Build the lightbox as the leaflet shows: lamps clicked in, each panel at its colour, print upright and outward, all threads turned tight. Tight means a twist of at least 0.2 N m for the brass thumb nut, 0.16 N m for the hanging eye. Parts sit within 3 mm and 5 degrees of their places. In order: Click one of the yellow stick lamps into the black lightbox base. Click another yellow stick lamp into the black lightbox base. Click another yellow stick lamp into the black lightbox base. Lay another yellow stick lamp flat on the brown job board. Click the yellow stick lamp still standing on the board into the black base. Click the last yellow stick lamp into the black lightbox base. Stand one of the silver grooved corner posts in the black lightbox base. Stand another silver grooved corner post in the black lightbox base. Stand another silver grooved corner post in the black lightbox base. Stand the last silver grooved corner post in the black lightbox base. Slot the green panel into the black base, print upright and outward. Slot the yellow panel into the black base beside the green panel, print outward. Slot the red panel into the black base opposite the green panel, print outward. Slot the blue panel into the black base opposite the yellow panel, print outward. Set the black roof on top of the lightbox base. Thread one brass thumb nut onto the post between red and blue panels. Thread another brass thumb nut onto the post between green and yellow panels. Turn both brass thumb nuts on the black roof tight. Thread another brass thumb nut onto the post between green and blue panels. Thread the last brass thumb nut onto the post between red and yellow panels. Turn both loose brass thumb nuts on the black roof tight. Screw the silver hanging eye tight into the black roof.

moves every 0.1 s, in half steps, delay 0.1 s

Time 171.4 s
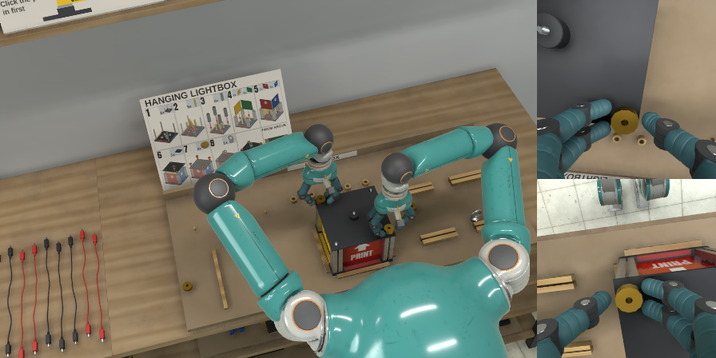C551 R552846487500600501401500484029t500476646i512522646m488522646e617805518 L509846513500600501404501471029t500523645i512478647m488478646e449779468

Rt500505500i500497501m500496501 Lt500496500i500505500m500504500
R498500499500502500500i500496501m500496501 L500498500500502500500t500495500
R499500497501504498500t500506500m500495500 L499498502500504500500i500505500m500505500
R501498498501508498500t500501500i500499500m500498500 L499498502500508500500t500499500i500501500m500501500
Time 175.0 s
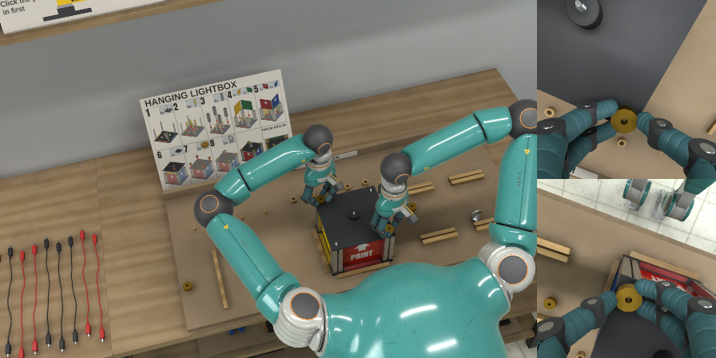C551 R552846487501600501418501442016t500483645i512516646m488516647e622768500 L509846513501600501419501441016t500517645i512484647m488484646e445805476

Rt500503499 Lm500504499
R500500500500498500500t500502499i500499499m500499499 Lt500497499i500503499m500502499
R499498502500488500500t500501500i500499500m500499500 L500500500500490500500t500499500i500501500m500501500
R499498502500474500500t500499500i500501500m500501500 L500498500500474500500t500501500i500499500m500499500
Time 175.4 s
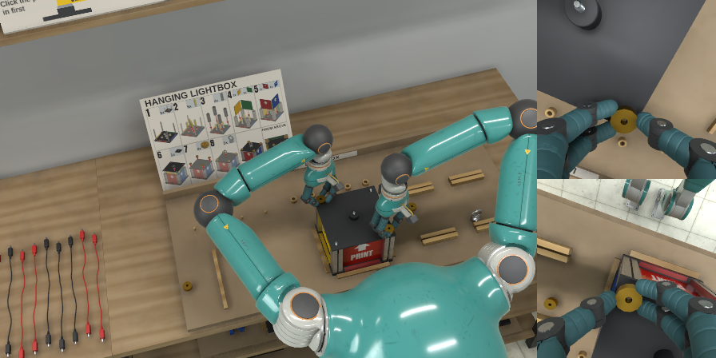C551 R552846487501600501420501439017t500483645i512517646m488517647e622768500 L509846513501600501421501439017t500517645i512483647m488483646e445805476

R497496501500448500500t500498500i500502500m500502500 L501498498500448500500t500502500i500498500m500498500
R497496501498424499500t500497500i500503500m500503500 L501498498500422500500t500503500i500496500m500497500
R500498500499404497500t500496500i500504500m500504500 L500498500500402500500t500503500m500497500
R500500500501394498500i500503500 L500498500500390500500i500497500e502482497
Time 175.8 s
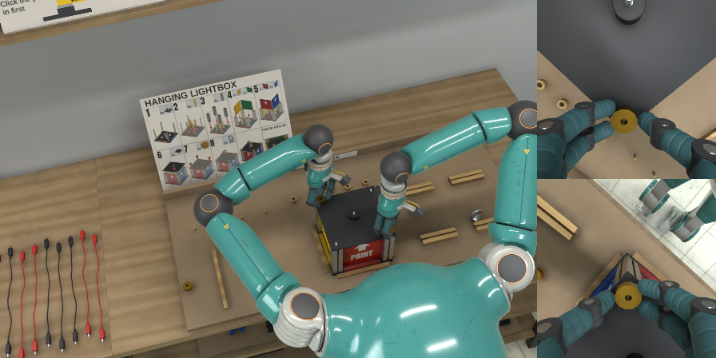C551 R552845487501600501461501408023t500479646i512520646m488520647e622773504 L509846513501600501463501407023t500520645i512480647m488480646e445803476

R498502499501388498500m500503500 L503498499500386500500
R497502501500386500500 L503500499500384500500t500501500i500498500m500499500
R498502499498386499500t500499500e498530515 L502504501498382499500t500501500m500499500e501484494
R498498499499386497500 L501500503501382498500t500502500m500499500
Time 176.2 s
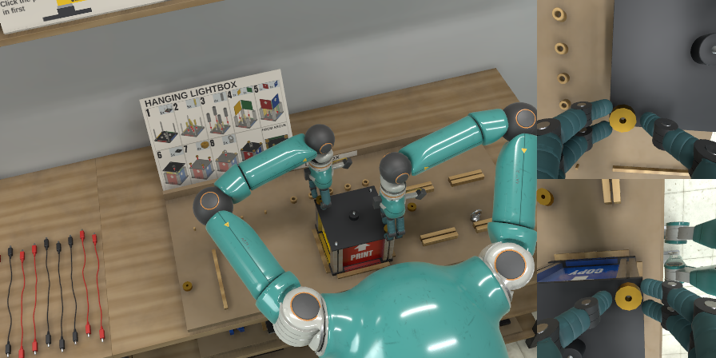C551 R551846487501600501543500410028t500477646i512522646m488522647e622778508 L509846513501600501546500411027t500522645i512478647m488479646e445799475

R498498496501386498500i500501501 L502498501500384500500
R497500498500388500500e496524514 L502498501500384500500m500499500
R498502499500386500500 L501500503500384500500
R501500498500386500500 L501500503500384500500e501480494
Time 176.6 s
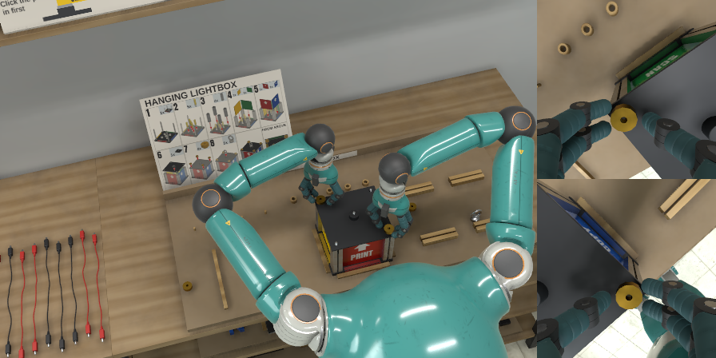C551 R551845487501600502596500472029t500477646i512523647m488523647e621784511 L510845513500600501597500477029t500524645i512478647m488478646e445796474

R501500498501388498500 L501500503501384498500
R501500498501388498500 L499498502501384498500
R499502497499386497500e495528513 L497502501498384499500e501484494
R501500498498386499500 L499500502498384499500
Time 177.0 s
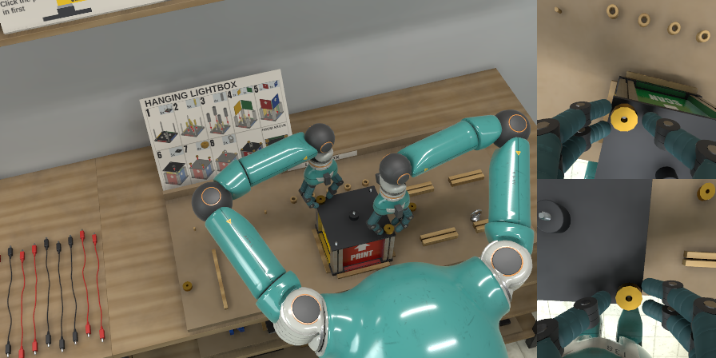C551 R551846486501600502585498553029t500477646i512523647m488523647e619790514 L509846513501600501581499559029t500524645i512478647m488477646e446792473

R501500498500386500500 L499498502500384500500
R501500498500386500500e494526510 L499498502500382500500e503476490
R501500498501386498500 L497500501500382500500
R503500499501386498500 L498500499500384500500
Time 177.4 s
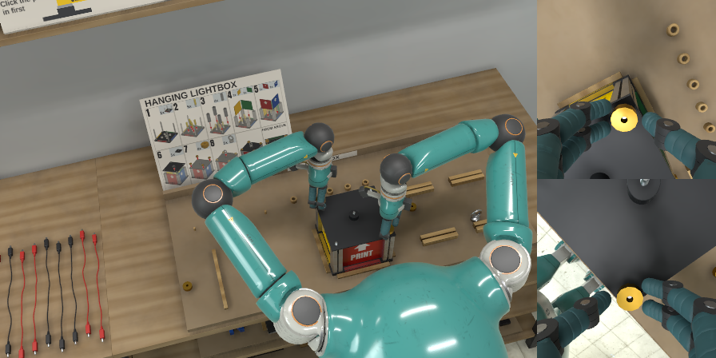C551 R551845486500600502517498599029t500477646i512523647m488523647e618796516 L509845514501600501507499600029t500524645i512478647m488477646e447788471

R503502499498388499500e497530510 L498502499500386500500
R502502501498388499500 L498500499500384500500
R502500501501388498500 L498498499498384499500
R502500501501386498500e498514503 L498500499498384499500e506476490
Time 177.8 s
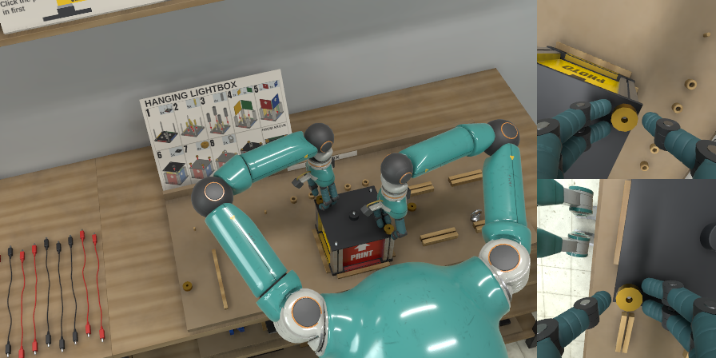C551 R552845486501600501438499579029t500477646i512523647m488523647e617803518 L509845513500600501429500571029t500524645i512478647m488477646e447785470

R502502501500386500500e501500498 L498502499501384498500
R502502501500388500500 L500502496500386500500
R501502503500396500500 L499502497500392500500
R501502503501410498500e490524505 L500502500500408500500
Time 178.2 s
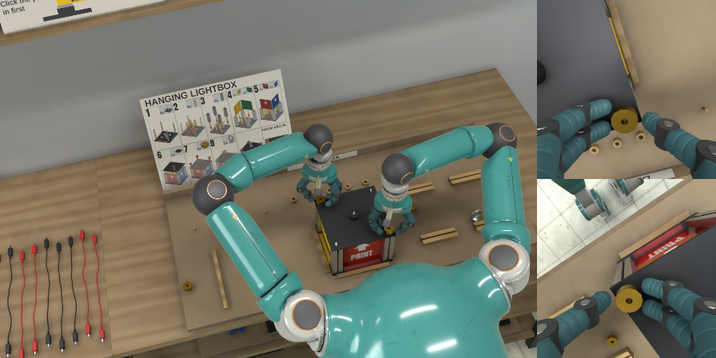C551 R552846486500600501400500509029t500477646i512523647m488523647e616806519 L509846513500600501400500495029t500524645i512478647m488477646e449780468

R499502502501444498500 L500502500500444500500
L501500498500480500500
R500500500
hold
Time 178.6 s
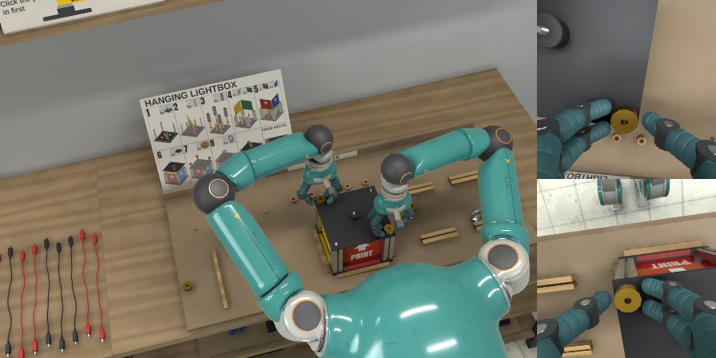C551 R552846487501600501401501484029t500477646i512523647m488523647e615808519 L509846513500600501404501471029t500524645i512478647m488477646e449779467

Rt500505500i500495500m500495500 L499500502t500497500i500505500m500504500
R502500501498502499500i500494500 L499500502498502499500t500496500i500506500
R502502501497504501500t500505500i500494500m500495500 L499500502498504499500m500505500
R502502501499508502500t500503499i500497499m500498499 L500500500500508500500t500496500m500504500
R500500500500516500500t500506498i500495498m500495498 L500500500500516500500t500499500i500502499m500501500
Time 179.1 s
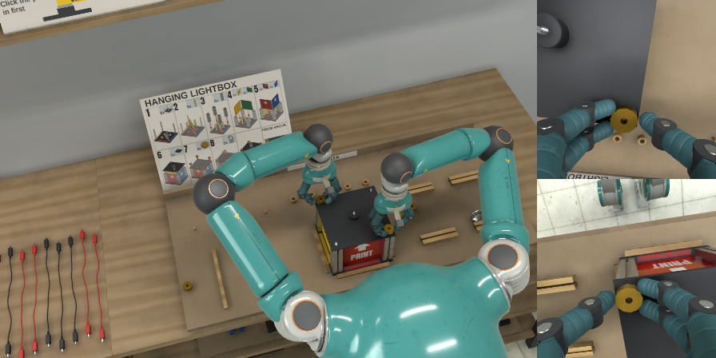C551 R552846487500600500401500486020t500481646i512518647m488519647e616808519 L509846513501600501404501473021t500520645i512482647m488481646e449779467

R500500500500530500500t500509496i500493497m500493497 L500500500500530500500t500494498i500506498m500504499
R500500500500550500500t500508497 L499502502500550500500t500490496i500510496m500508497
R501498498500578500500m500493498e508474495 L499502502500580500500i500509497
R499498497500602500500t500508497i500493498m500492498 L499500502500604500500t500490497i500510497m500508498
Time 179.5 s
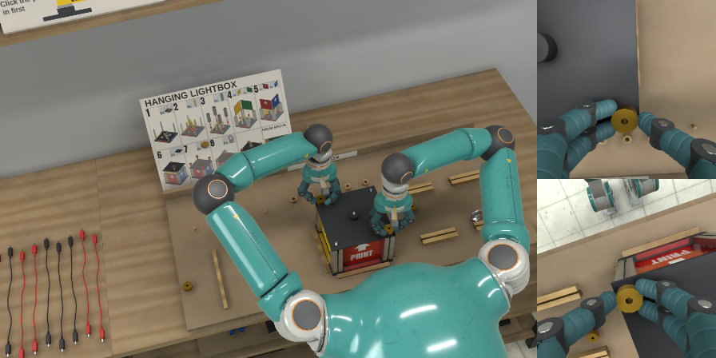C551 R552846486500600500401500516017t500483645i512516646m488518646e617805519 L509846513501600501400501503017t500518644i512483646m488483646e448781468

R498500499500614500500e512464491 L501500503502616501500m500507498
R498500499500616500500 L501500503502620501500t500490496i500511496e496518507
R498498499500616500500i500494498 L502500501500620500500m500508497
R498500499500616500500m500493498 L502500501500620500500t500491497i500510497m500507498
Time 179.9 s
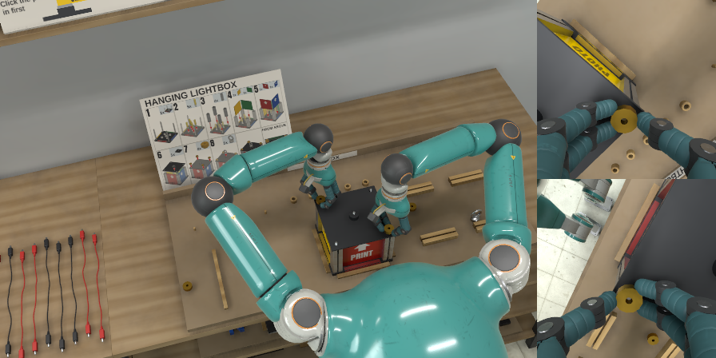C551 R552846486501600501445500584016t500484645i512516646m488517646e619798517 L509846514501600501436500577017t500517645i512483647m488484646e447786470

R498500499500618500500t500507498m500494498e509466489 L502500501500620500500t500492497m500506498
R500498500500616500500i500495498 L502500501500618500500e497514505
R499498502502616501500t500506498 L503500499502620501500i500509497
R499500502502616501500 L503500499503620499500
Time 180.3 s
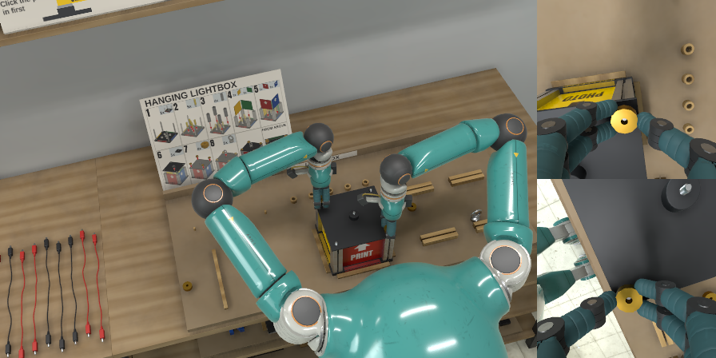C551 R551846486501600501528499596016t500483645i512516646m488517646e620792514 L509846514501600501519499598017t500518645i512483647m488484646e446790472

R499500502499616502500i500496499m500495499e505472487 L503500499500620500500t500493497m500505498
R499500502499618502500t500506498 L501500498500620500500
R499500502500618500500 L501500498500620500500e498512503
R499500502500616500500t500505498 L501500498500620500500
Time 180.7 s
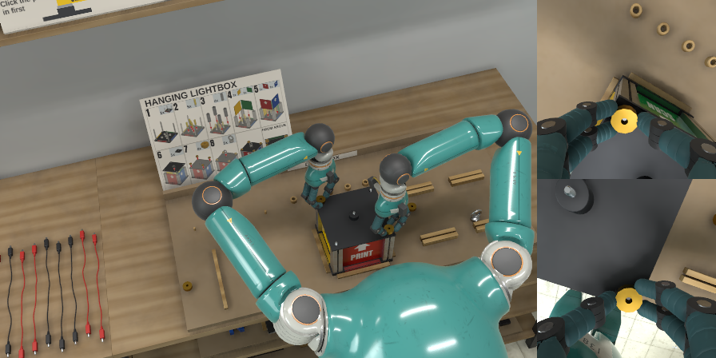C551 R551846486501600501591499541016t500483645i512516646m488517646e621786512 L509846513501600501588499547017t500518645i512483647m488484646e446794473

R501500503500616500500m500496498e503468483 L501500498500620500500t500491497i500509497m500505498
R501500503500616500500i500497499 L501500498501620498500t500490497m500506498
R501500503500616500500t500504499 L501500498501620498500i500510497
R501500503502618501500t500505498m500496499e503472483 L499502497500620500500e498514503
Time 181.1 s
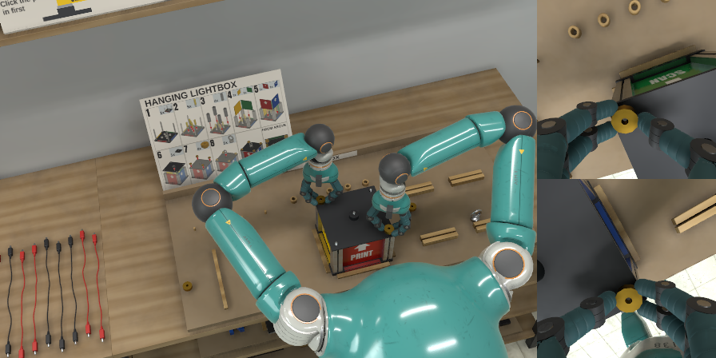C551 R551846487501600501594499467016t500483645i512516646m488517646e621781509 L509846513501600501596499472017t500518645i512484646m488484646e445797474

R502500501502618501500 L499500497502622501500
R502500501500616500500t500505498i500496499m500494499 L499500497502620501500
R502500501500616500500e502470480 L498502499500620500500t500493497i500509497m500505498
R502500501500616500500t500506498m500494498 L498502499500620500500
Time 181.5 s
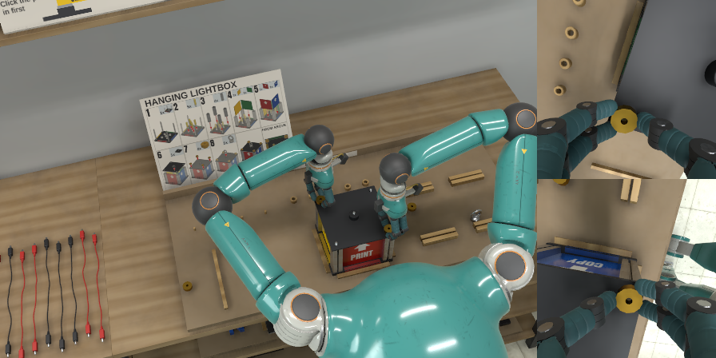C551 R551847487502600500526500403016t500483645i512516646m488517646e622774505 L509846513501600501528501404017t500517645i512483647m488484646e445801475

R503500499502618501500t500505498i500496498 L498500499500620500500e501514505
R502500501502616501500m500495498 L497500501499620502500m500505499
R500500500499606502500e502492492 L499500502500610500500
R500500500499592502500 L499502502500596500500t500492497e501508503
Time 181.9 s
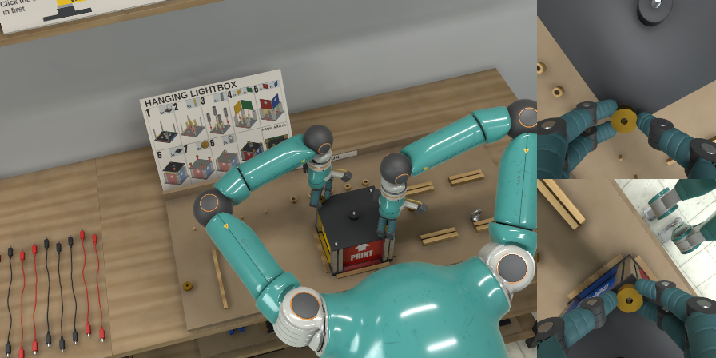C551 R552847487501600501444501417016t500483645i512516646m488517646e622769501 L509846513501600501444501417017t500518645i512483647m488484646e445805476

R500498500500556500500t500507498i500495499m500494498 L500500500500556500500m500506498
Rt500508497i500494498m500493498 L500500500500520500500m500505498
hold
hold
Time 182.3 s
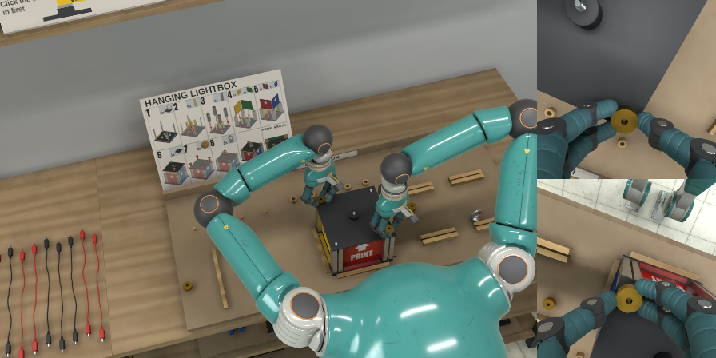C551 R552847487501600500420501441016t500483645i512516646m488517646e622768500 L509846513501600501419501441017t500518645i512483647m488484646e445805476

R499498502500488500500t500506498i500496499m500495499 L500500500500488500500t500494498i500506498m500503499
R499498502500474500500t500502500i500499500m500498500 L500498500500474500500t500498500i500502500m500501500
R499496502500448500500t500499500i500501500m500501500 L501496498500448500500t500501500i500499500m500499500
R499496502500424500500t500498500i500502500m500502500 L501496498500424500500t500502500i500498500m500498500
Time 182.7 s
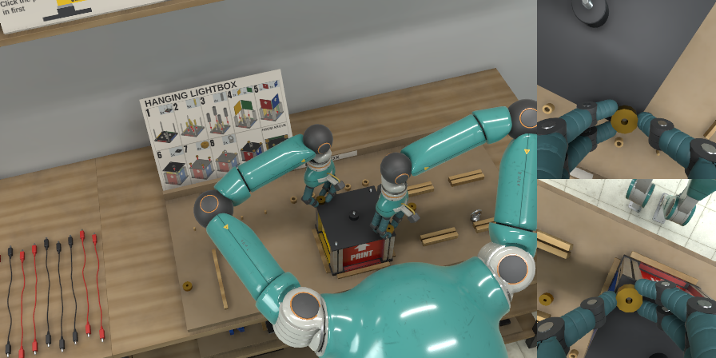C551 R552846487501600500429501430017t500483645i512516646m488517647e622770502 L509846513501600501428501430018t500518645i512483647m488483646e445804476

R497498501500402500500t500497499i500503499m500503499 L501498498500404500500t500503500i500496500m500497500
R498498499500390500500t500497499i500502499m500503499 L500500500500394500500t500503500e502484497
R500500500500386500500 L502500501500390500500t500502500i500497500
R500500500501386498500i500501500m500501500 L502498501500388500500i500497500m500498500
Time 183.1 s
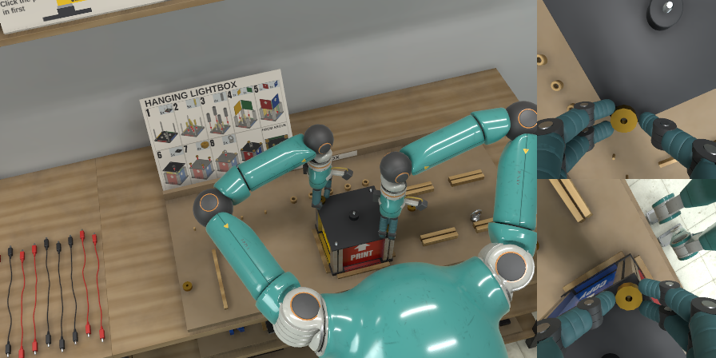C551 R551846487501600500495501400023t500480644i512520646m488520646e622776506 L509846513501600501492501400025t500521645i512480647m488480646e445801475

R498500499501384498500t500498501i500502501m500501501e493524515 L502500501498388499500t500501500e500482496
R497500498500384500500 L502500501498388499500m500498500
R497500498498384499500t500498501 L502500501500388500500t500501500
R498502499498384499500i500501500m500501500e493526515 L502500501500388500500t500501500
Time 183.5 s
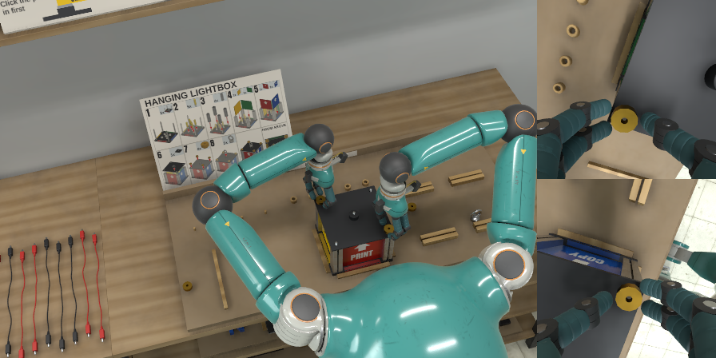C551 R551846487501600501564500423027t500478645i512521646m488522646e622780509 L509846513501600501560500420027t500522645i512478647m488478647e445799475

R498502499500386500500 L502500501500390500500
R499500497502384501500i500501500 L499500502500386500500e503480495
R500500496500384500500 L501500503500386500500
R502500497501384498500 L501500503500388500500
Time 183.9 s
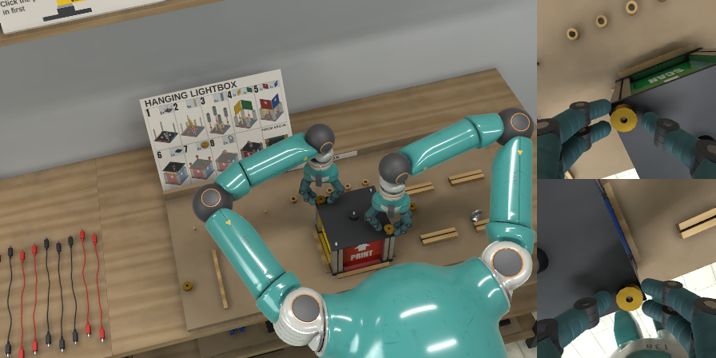C551 R551846487501600501600499510028t500477645i512522647m488523646e620788513 L510846513501600501600499502029t500523645i512477647m488478647e446794474

R501502498500386500500e496526511 L499500502500390500500e502482492
R501500498500384500500 L499500502500388500500
R503500499500384500500 L497498501498388499500
R503500499500384500500e494530510 L497500501500388500500
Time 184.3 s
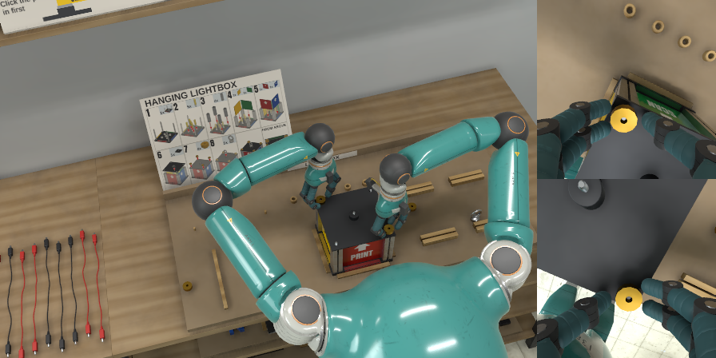C551 R551846486500600501558499582029t500477645i512522647m488523646e619794515 L509846514500600501567499575029t500523645i512477647m488478647e446791472

R503500499500384500500 L497500501500388500500
R503500499500386500500 L498500499500390500500e503476490
R503500499501386498500 L498500499500388500500
R502500501501382498500e489526507 L498500499500386500500
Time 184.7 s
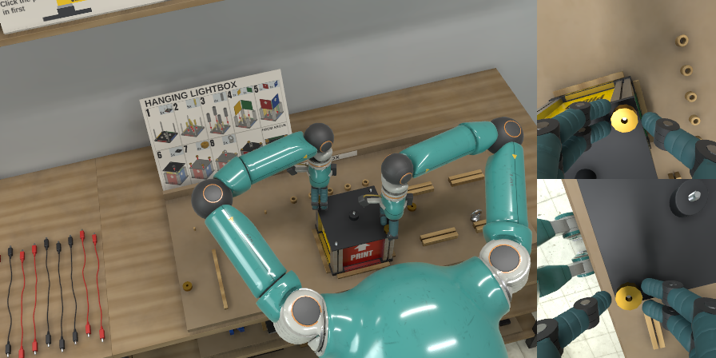C551 R552846486500600501476499597029t500477645i512522647m488523646e618801517 L509846514500600501490499599029t500523645i512477647m488478647e447787471

R499502502498384499500 L498502499498390499500
R501502503498386499500e500516504 L498502499498390499500
R502502501500394500500e504500500 L499500502500396500500
R502504501502408501500 L498502499500412500500
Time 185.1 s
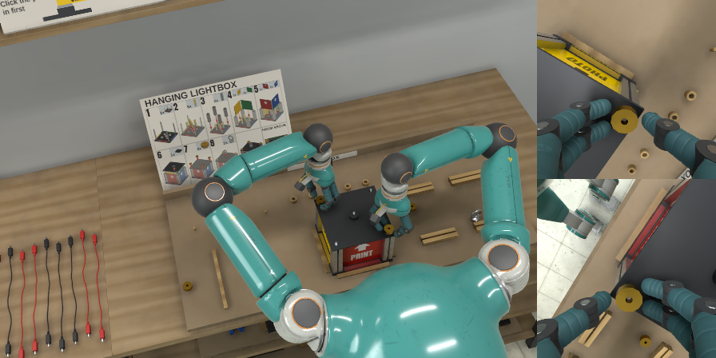C551 R552846486501600500411500546029t500477645i512522647m488523646e617804518 L509846514501600501420500560029t500523645i512477647m488478647e448783469

R500504500500444500500 L499504497500448500500
L500502500500480500500
hold
hold
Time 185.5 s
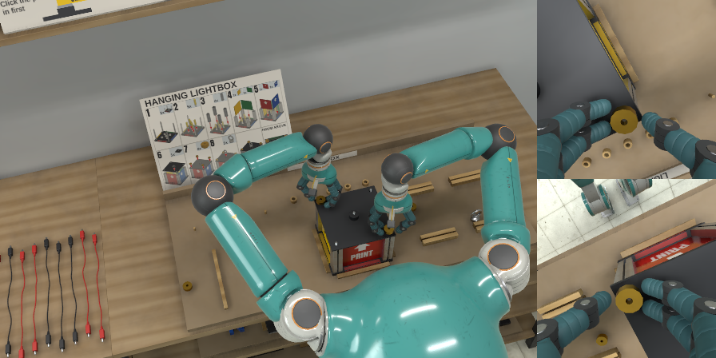C551 R552847486501600500401501514029t500477645i512522647m488523646e617806519 L508846513501600501405500531029t500523645i512477647m488478647e448782469

R500500500500502500500t500504500i500496500m500496500 L501498498500502500500t500497500i500505500m500504500
R500498500500506500500i500495500m500495500 L501498498500506500500t500496500i500506500m500505500
R500498500500510500500t500505500i500495500 L500498500500510500500
R500500500500514500500t500501500i500499500m500499500 L500500500500514500500t500496500m500504500
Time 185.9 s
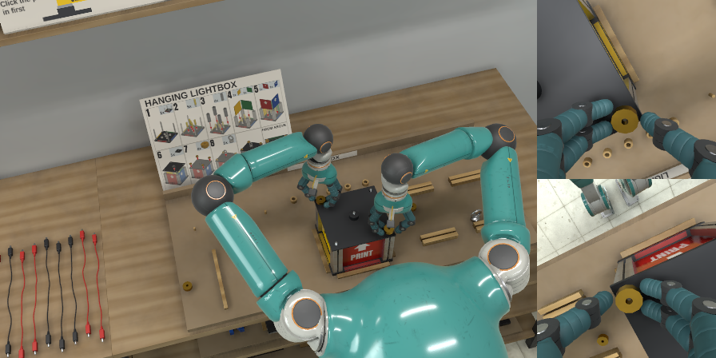C551 R552846486501600500401501517022t500480645i512519647m488519647e617806519 L509846513501600501406500534022t500520645i512481647m488481647e448783469

R500500500500528500500t500505499i500496499m500496499 L500500500500530500500t500496499i500504499m500504499
R500500500500550500500t500509497i500493498m500493498e506480494 L500500500500548500500t500492497i500508497m500507497
R498500499500580500500t500506498i500495498m500495498 L501500503500574500500t500495498i500505498m500504498
R498500499502604501500t500506497i500495498 L501500503502596501500t500494498i500505498m500506498e499512506
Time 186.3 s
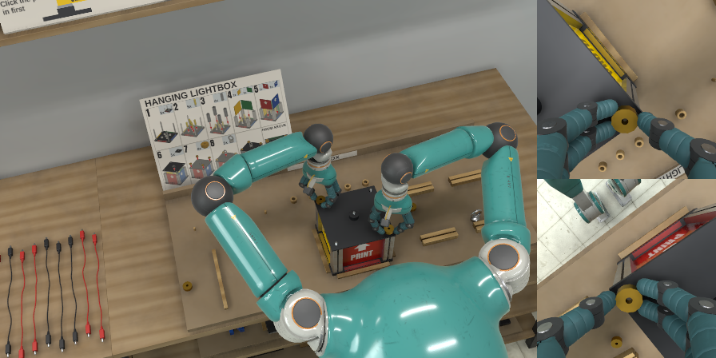C551 R552846486501600500410500545017t500483645i512517646m488517646e618802518 L509846513501600501419500559017t500518645i512485646m488483646e447785470

R498500499502616501500t500505498 L502500501502606501500
R498498499500620500500t500506498e508468491 L502500501500608500500t500493498i500506498
R498498499500618500500t500508497i500494498m500495498 L502500501500606500500t500492497m500507498
R498498499500620500500t500510496i500492497m500493498e507464488 L502500501500608500500t500493498m500506499e499514506
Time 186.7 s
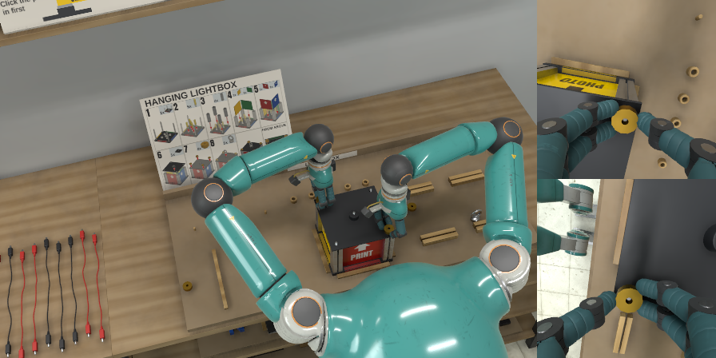C551 R551846486501600501475499597017t500483645i512517646m488517646e619796516 L509846514501600501484499599016t500517645i512485646m488483646e446789471

R497498501499620502500 L503498499500608500500
R499498502501620503500t500510496i500491497m500492498 L503500499500608500500t500495498
R499498502502618501500e505468487 L503500499500608500500t500494498m500506498
R499498502500618500500 L503500499502608501500
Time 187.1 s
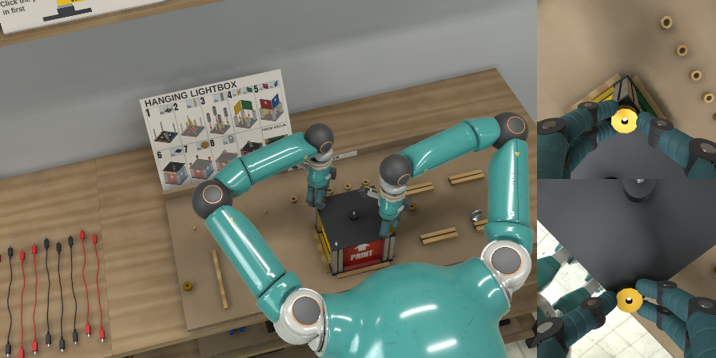C551 R551847486501600501559499581016t500483644i512517646m488517646e620789513 L509846514501600501559499581016t500517645i512485646m488484647e446792473

R499498502500620500500e504468486 L502500497502608501500e498510503
R499498502500620500500 L502500497500608500500i500505499
R501498503502620501500e505468484 L502498497500608500500
R501498503502618501500t500507497i500494498m500495498 L501500498500608500500m500505498
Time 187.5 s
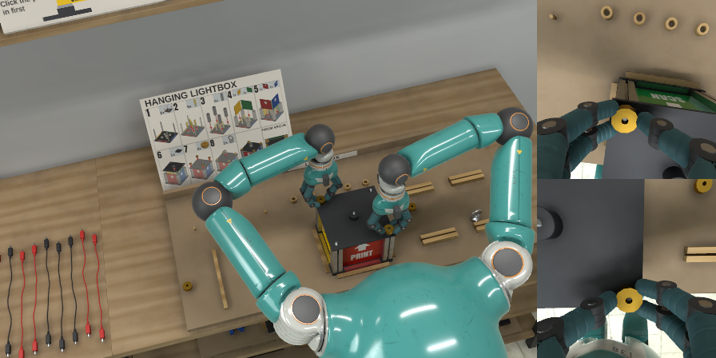C551 R551847487502600501600498505016t500483644i512517646m488517646e621783510 L509846513500600501599499513016t500517645i512484646m488484646e445795474

R502498501502620501500t500506499i500495499m500496499 L501500498500608500500t500495498
R502498501501620503500e504470481 L501500498500606500500i500505498m500504498e498512503
R502498501499610502500t500506498 L499500497500600500500t500498499i500503499m500503499
R502498501499594502500 L499500497500586500500t500497499m500504499
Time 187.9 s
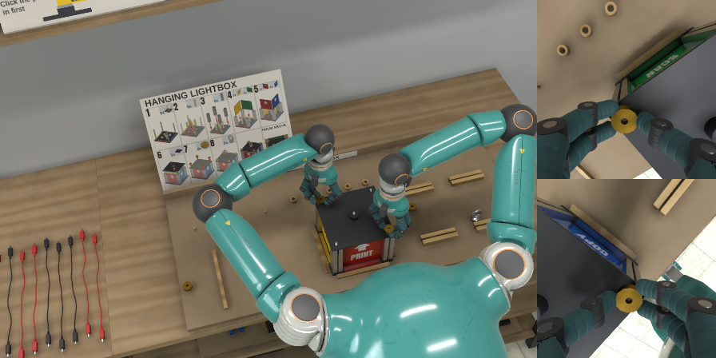C551 R551846487501600501568500427017t500483645i512517646m488517646e622777507 L509846513501600501580500439017t500517645i512484647m488483646e445798474

R500500500500558500500t500505498i500496499m500496499 L501500498499552502500
Rt500504498i500497499m500496499 L501500498500520500500t500495498i500506498
Rm500495498 Lt500493498i500508497m500505498
R497500501500500500500t500505498 Lm500506498
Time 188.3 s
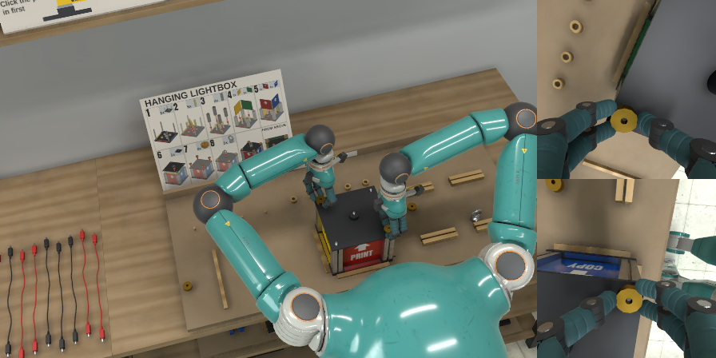C551 R552846487502600501539500408018t500482645i512516646m488518647e622776506 L509846513501600501556501417018t500518645i512483647m488483646e445799475

Rt500508497i500495498m500492497 Lt500490496i500511496m500509497
R498500499500504500500t500516494i500488496m500486495 L500500500500504500500t500483493i500517494m500514495
R498498499500510500500t500523489i500482493m500480492e499492495 L500500500500510500500t500477489i500521491m500519492
R498498499502522501500e501488491 L501498498500524500500t500480490i500519492m500517493
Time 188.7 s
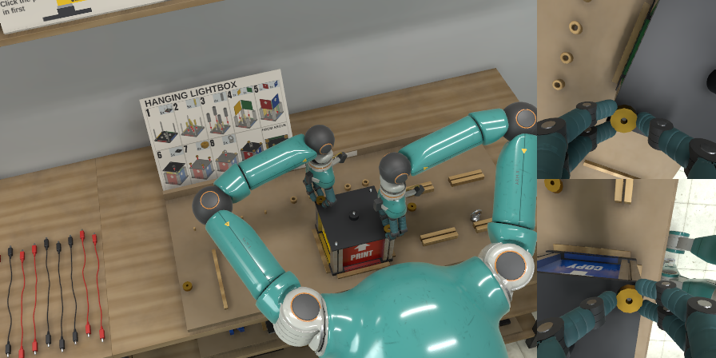C551 R552846487502600501536500407016t500483645i512515646m488518646e621775506 L509846513501600501554501416016t500517645i512484647m488484646e445800475

R497498501502536501500t500523489i500483493m500479492 L501498498500538500500t500484493i500515494m500512495
R497498501499542502500 L501498498500544500500t500482492i500517493m500513495
R497498501499544502500m500479491 L500498500500544500500t500481491i500520492m500515494e500500500
R498498499502544501500 L500498500500544500500t500479489i500522490m500517493
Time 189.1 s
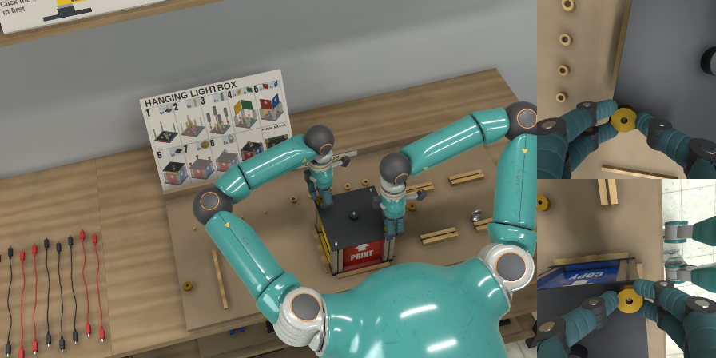C551 R552846487502600500510500401014t500485644i512514646m488518646e622773504 L509846513501600501530501405014t500516644i512483647m488485646e445801475

R498498499502544501500 L500498500500546500500t500479490
R497498501500544500500e500504504 L501498498500546500500i500521491
R497498501500544500500 L503498499500546500500m500515494
R497498501502544501500 L502498501500546500500
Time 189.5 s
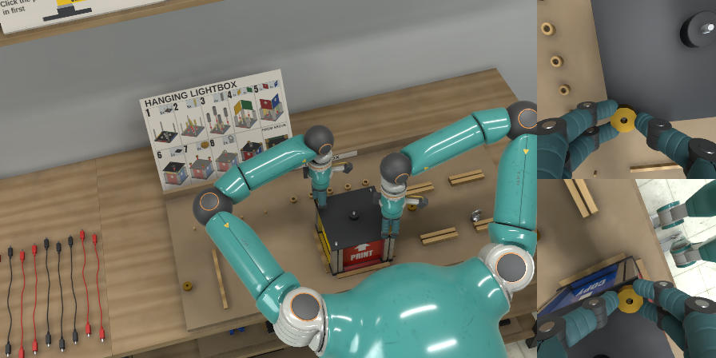C551 R552846487502600500478501403013t500485644i512514646m488517646e622773504 L509846513500600501497501400013t500515644i512484646m488486646e445802475

R497498501502544501500 L500498500500546500500
R497498501501544503500 L501498498500546500500
R497498501501544503500 L503498499498546499500
R497498501502542501500 L503498499498542499500
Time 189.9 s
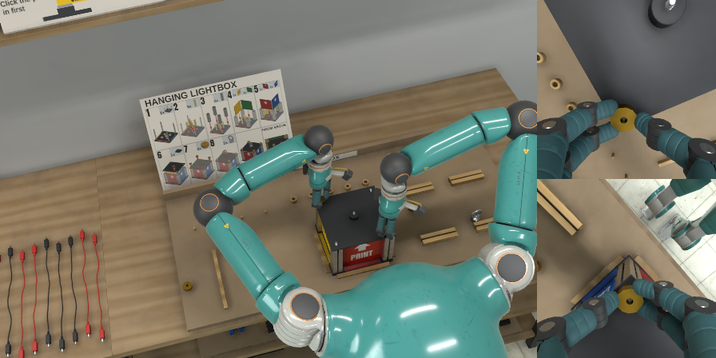C551 R552846487501600501448501415013t500485644i512514646m488517646e622771503 L509846513500600501465501406013t500515644i512484646m488486646e445804476

R497498501500536500500 L503498499500536500500e498500499
R496498502500522500500 L503498499500524500500
hold
hold
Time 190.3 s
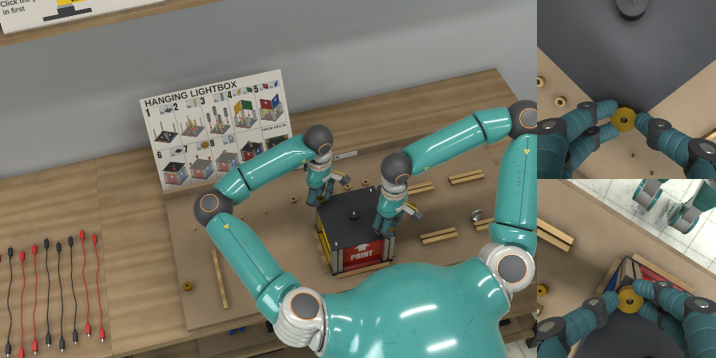C551 R552846487502600500431501427013t500485644i512513646m488517646e622770502 L508846513500600501446501416013t500516644i512484646m488487646e445804476

R496498502502516501500 L503498499500518500500
R496498502502532501500 L503498499500534500500
R496498502501536503500 L501498498500536500500
R496498502501532503500 L504498498500532500500
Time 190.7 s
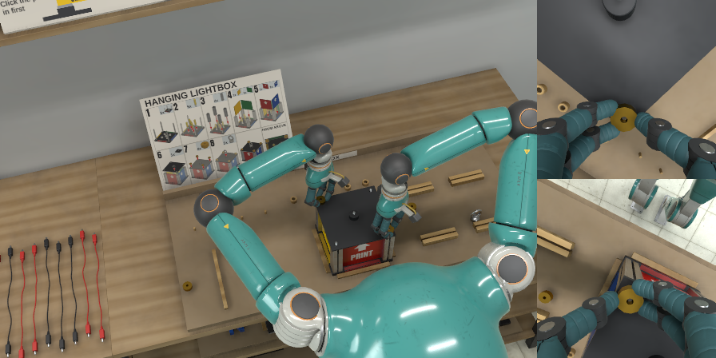C551 R552846487502600500422502438013t500485644i512513646m488518646e622769501 L508846513500600501435501424013t500516644i512484647m488487645e445805476

R495498504502520501500 L504498498500522500500
Ri500488495m500477491
hold
Li500522490
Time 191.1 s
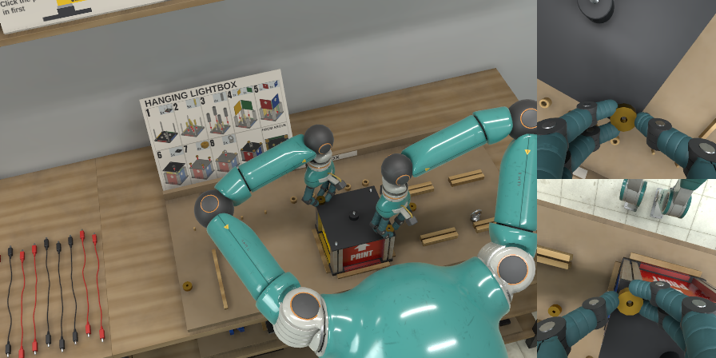C551 R553847486502600500415502448012t500485644i512510645m488518646e622768500 L508846513500600501427501432013t500516644i512484647m488487646e445805476

Lt500484493i500517493m500511496
L504498498498498499500t500494498i500506498m500504499
Ri500490496m500477490 L504496498498492499500t500501500i500499500m500499500
L502496497500488500500t500502500i500498500m500498500
L502496497500486500500t500503500i500497500m500497500
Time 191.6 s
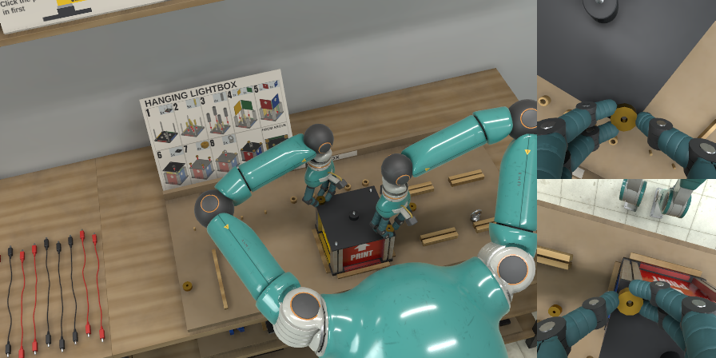C551 R553847486502600500415501448012t500485644i512511645m488518646e622768500 L508846513500600501431501428018t500518645i512482647m488484646e445805476

L501498498501472498500t500504500i500496500m500497500
L503500499501452498500m500498499e501490498
L501500498500432500500t500501500
L500500500498418499500
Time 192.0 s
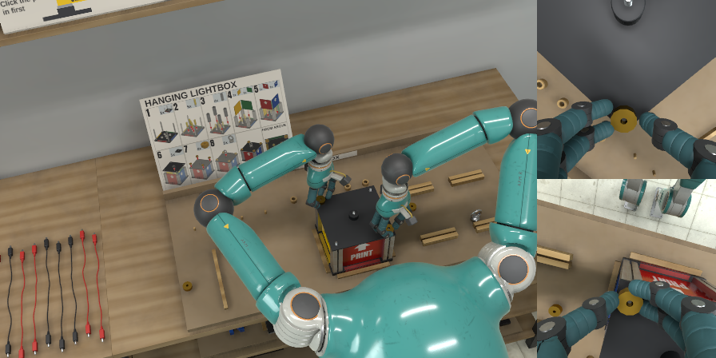C551 R553846486502600500415502448012t500485644i512510645m488518646e622767500 L509845512500600501458501409025t500521645i512478647m488480646e445803476

L499502502498414499500e500486496
L499500502500412500500m500501499
L500500500500410500500m500502499
L500500500500412500500
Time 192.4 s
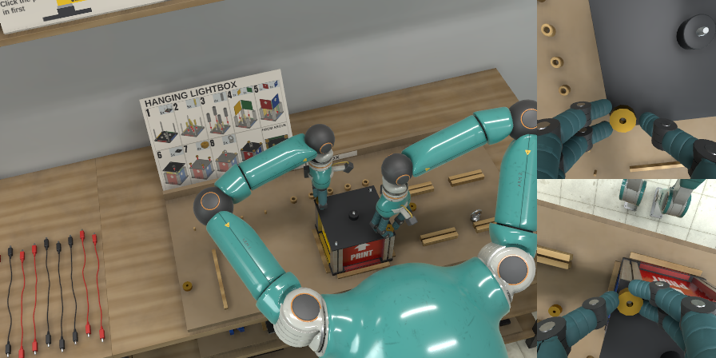C551 R553846486501600500415501448012t500485644i512510645m488518646e622768500 L509846512500600501514501401025t500521645i512478647m488480646e445801475

L501504503500420500500
L501504503500432500500m500502500
Rt500522489i500492496m500476490 L500502500500458500500
L500502500
